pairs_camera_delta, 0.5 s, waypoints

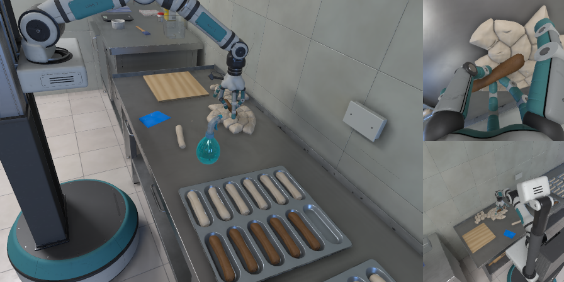R 83 -157 1301, -8 81 57, 93 -15 35, 22, tips 0 -19 147, 99 -32 139, 11 15 147, -12 15 147, -101 -33 139. Base. Camera 1467, 8 -81 -58

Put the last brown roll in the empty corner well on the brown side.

position x=+41 y=+53 z=-69 rotation rx=-0.1 ry=-0.5 rz=-0.7 grip=-15 thumb thumb_x=+0 thumb_y=+5 thumb_z=-2 index index_x=+1 index_y=+0 index_z=+0 middle middle_x=-2 middle_y=-4 middle_z=-2 ring ring_x=+2 ring_y=-3 ring_z=-1 little little_x=+0 little_y=+0 little_z=+0 | base forward=+0 left=+0 turn_left=+0.0
